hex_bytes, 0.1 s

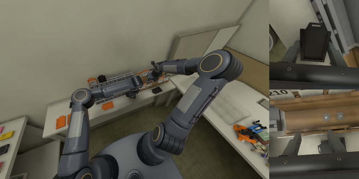R 139 569 561, -16 92 36, 92 0 39, 57. L -32 624 452, -21 94 28, 14 -25 96, 60. Base. Camera 684, 0 78 63, 100 0 0

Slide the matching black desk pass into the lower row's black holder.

8008008008008008007B08148057D078886A8AA830800800800
